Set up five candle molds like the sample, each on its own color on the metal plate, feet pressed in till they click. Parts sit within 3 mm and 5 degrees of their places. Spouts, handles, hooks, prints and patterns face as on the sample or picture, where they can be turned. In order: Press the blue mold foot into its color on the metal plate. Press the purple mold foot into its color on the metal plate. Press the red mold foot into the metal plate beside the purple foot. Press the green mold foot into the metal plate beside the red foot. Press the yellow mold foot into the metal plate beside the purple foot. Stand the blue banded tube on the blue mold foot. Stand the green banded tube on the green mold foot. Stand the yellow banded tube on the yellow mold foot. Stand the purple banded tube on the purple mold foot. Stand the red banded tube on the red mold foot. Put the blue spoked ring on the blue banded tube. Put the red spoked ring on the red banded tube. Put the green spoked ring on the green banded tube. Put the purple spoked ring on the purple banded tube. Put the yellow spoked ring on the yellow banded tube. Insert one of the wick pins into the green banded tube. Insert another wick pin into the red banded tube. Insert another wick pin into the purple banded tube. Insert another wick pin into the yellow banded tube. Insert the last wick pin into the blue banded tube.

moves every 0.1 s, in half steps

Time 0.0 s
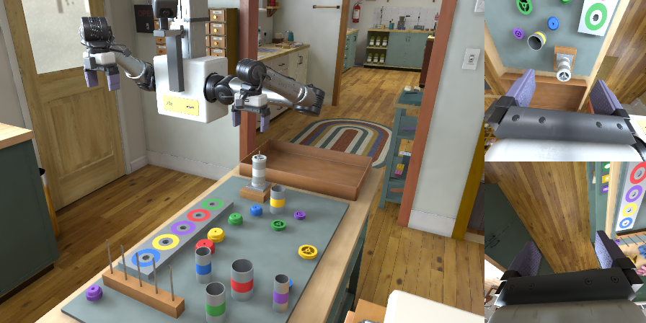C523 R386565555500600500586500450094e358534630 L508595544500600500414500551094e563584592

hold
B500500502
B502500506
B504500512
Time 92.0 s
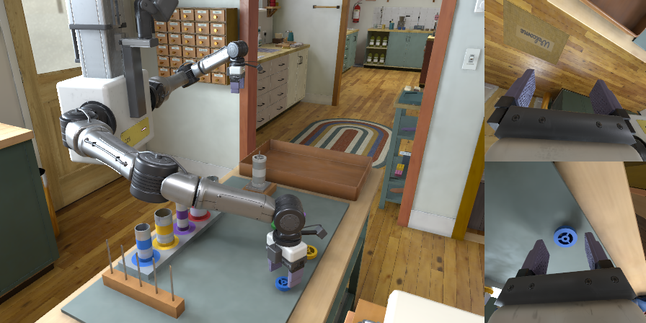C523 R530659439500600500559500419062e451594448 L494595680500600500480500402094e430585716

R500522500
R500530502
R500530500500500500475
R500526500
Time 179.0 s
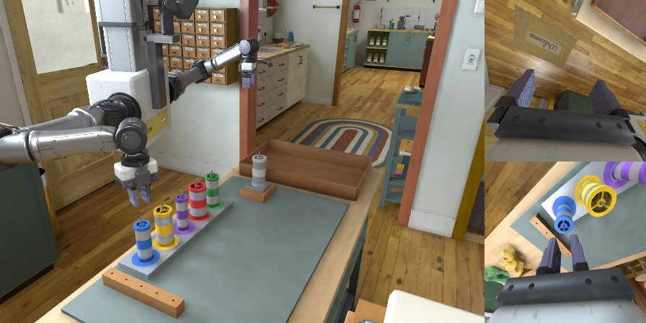C523 R437617463500600500578500563021e356579452 L507595706500600500480500402094e443585743

R546462576502476500540
R553478586502474500540
R554492591500472500540
R554498591500470500540
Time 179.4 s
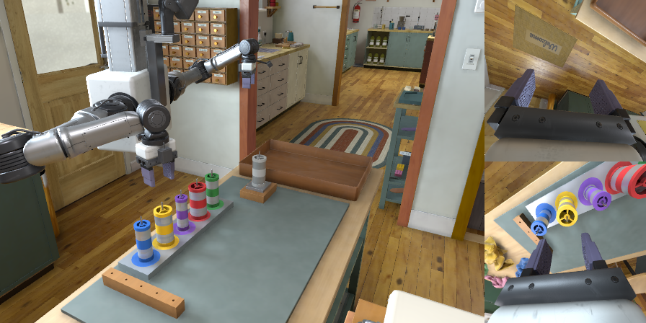C523 R446611477500600500567500574052e375582446 L507595706500600500480500402094e443585743

R553506588500470500537
R551510584500474500500
R543514569502478500500
R530516552502484500500
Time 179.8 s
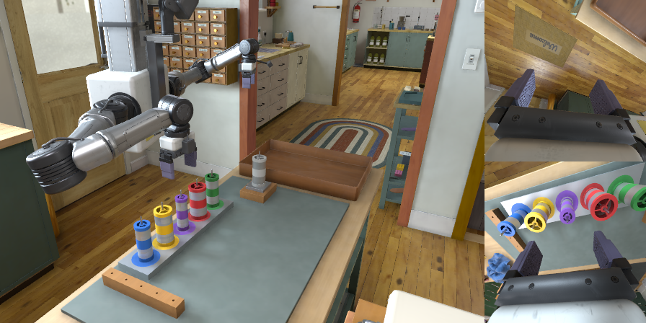C523 R458613497500600500549500587093e399586444 L507595706500600500480500402094e443585743

R517516530500490500500
R508512515
R504508504
hold
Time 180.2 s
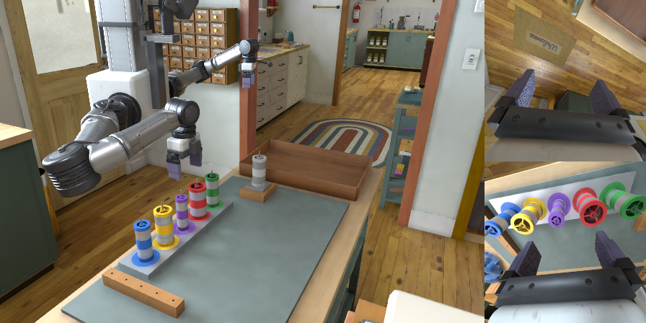C523 R460615501500600500545500589094e405588444 L507595706500600500480500402094e443585743

R500502500
hold
hold
hold
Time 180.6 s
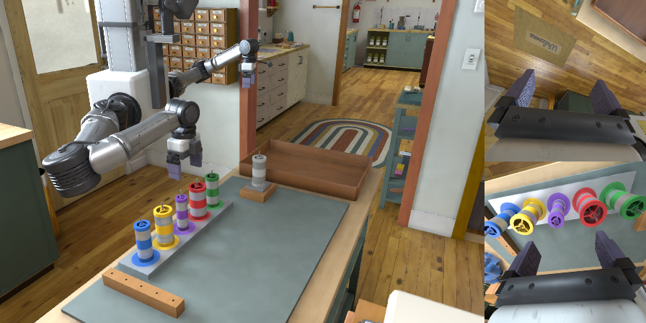C523 R460616502500600500545500589094e405588444 L507595706500600500480500402094e443585743

hold
hold
hold
hold
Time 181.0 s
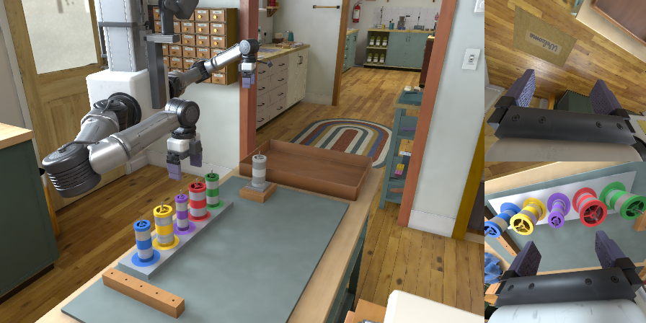C523 R460616502500600500545500589094e405588444 L507595706500600500480500402094e443585743

done
